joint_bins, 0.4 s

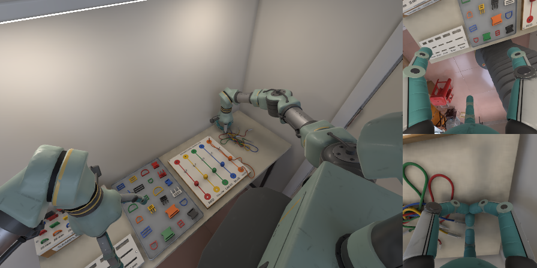R joints 70 52 -94 49 -109 79 -156, 534 -533 760, 0 0 -100, 64 -77 0, 3, tips 0 -9 132, 7 3 132, -10 6 133. L joints 111 42 -93 120 -108 112 -48, 405 171 1070, 0 0 -100, 0 -100 0, 142, tips 0 82 147, 71 -41 147, -71 -41 147. Torso joints 365. Base. Camera 159 149 1537, 43 -54 -73, -78 -62 -1

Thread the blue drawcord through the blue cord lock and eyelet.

149 149 123 168 117 146 143 0 128 128 128 128 128 128 128 128 128 128 128 128 128 128 128 128 255 128 128 128 128 128 128 128 128 128 128 128 128 128
